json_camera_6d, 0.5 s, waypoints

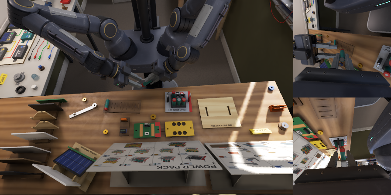R -37 -73 780, 77 32 56, 3 -89 46, 28. L 15 -80 768, -63 38 68, 78 32 55, 17. Base. Camera 1659, -11 -49 -87
{"right": {"position": [-0.037, -0.073, 0.780], "rotation": [-0.639, 0.335, 0.692, 0.032, -0.887, 0.460], "gripper": 0.028}, "left": {"position": [0.015, -0.080, 0.768], "rotation": [0.007, -0.871, 0.491, 0.775, 0.315, 0.547], "gripper": 0.017}, "base": [0.000, 0.000, 0.000]}

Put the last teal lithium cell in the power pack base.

{"right": {"position": [-0.115, -0.047, 0.810], "rotation": [-0.657, -0.309, 0.687, 0.508, -0.855, 0.101], "gripper": 0.025}, "left": {"position": [0.058, -0.086, 0.753], "rotation": [0.412, -0.683, 0.603, 0.797, 0.590, 0.125], "gripper": 0.000}, "base": [0.000, 0.000, 0.000]}
